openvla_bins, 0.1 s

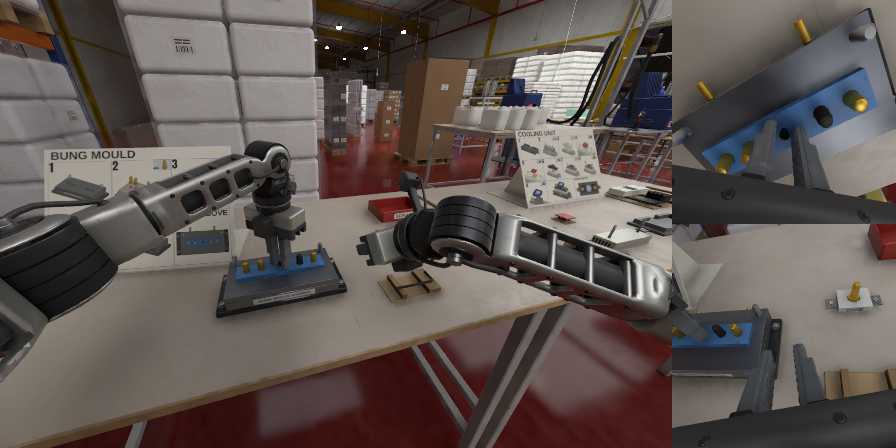R 63 44 467, -38 19 90, 88 -21 42, 20. L -117 76 516, 0 89 45, 90 20 -39, 18. Base. Head -5 27. Camera 1219, 0 -89 -45

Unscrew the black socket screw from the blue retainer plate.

128 128 128 128 128 128 47 128 128 128 128 168 148 42 128 128 128 128 128
